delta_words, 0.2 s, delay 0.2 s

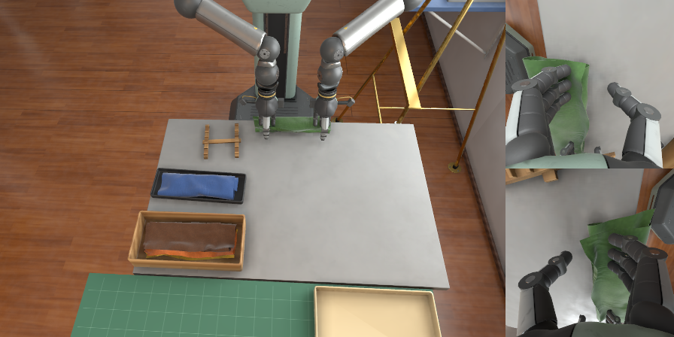R 13 1066 859, -1 98 -17, 6 17 98, 52, tips 0 -35 145, 23 34 147, 0 34 147, -23 35 147. L 214 1065 849, 0 98 -18, -6 -18 -98, 53, tips 0 36 145, 23 -35 147, 0 -35 147, -23 -36 146. Base. Camera 1870, -3 84 54, 100 4 0

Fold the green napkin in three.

R down 1 away 2 tipaway 0 open 1t500500500i500503501m500501500r500501501 L down 2 away 1 tipaway 0 open 1t500500500i500499500m500499500r500500501 B500500500
